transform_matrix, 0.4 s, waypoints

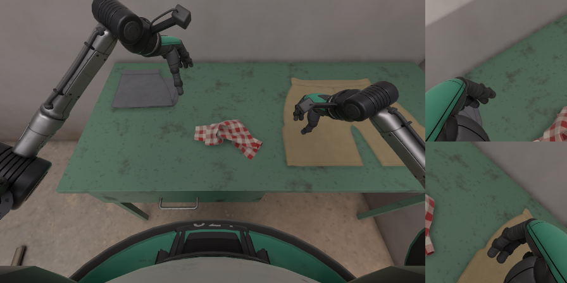R 429 -270 982, 0 0 -100, 100 4 0, 36, tips 15 20 124, 24 71 126, 6 72 125, -10 40 66, -22 39 60. L 509 78 1091, -4 -27 -96, -99 12 1, 96, tips 15 12 123, 21 -106 124, 4 -106 125, -13 -107 122, -28 -104 102. Base. Head 0 56. Camera 79 0 1424, 54 0 -84, 0 -100 0
right matrix: -0.038 0.999 -0.002 0.429 0.999 0.038 -0.004 -0.270 -0.004 -0.002 -1.000 0.982; gripper: 0.036; thumb: 0.015 0.020 0.124; index: 0.024 0.071 0.126; middle: 0.006 0.072 0.125; ring: -0.010 0.040 0.066; little: -0.022 0.039 0.060
left matrix: -0.112 -0.993 -0.041 0.509 -0.957 0.118 -0.266 0.078 0.269 0.009 -0.963 1.091; gripper: 0.096; thumb: 0.015 0.012 0.123; index: 0.021 -0.106 0.124; middle: 0.004 -0.106 0.125; ring: -0.013 -0.107 0.122; little: -0.028 -0.104 0.102
base: 0.000 0.000 0.000
head: 0.000 0.979

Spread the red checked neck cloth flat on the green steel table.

right matrix: -0.061 0.998 0.001 0.423 0.998 0.061 0.004 -0.208 0.004 0.001 -1.000 0.924; gripper: 0.034; thumb: 0.015 0.022 0.124; little: -0.021 0.039 0.059
left matrix: -0.160 -0.984 -0.079 0.487 -0.907 0.178 -0.382 0.127 0.390 0.011 -0.921 1.072
head: -0.002 0.976
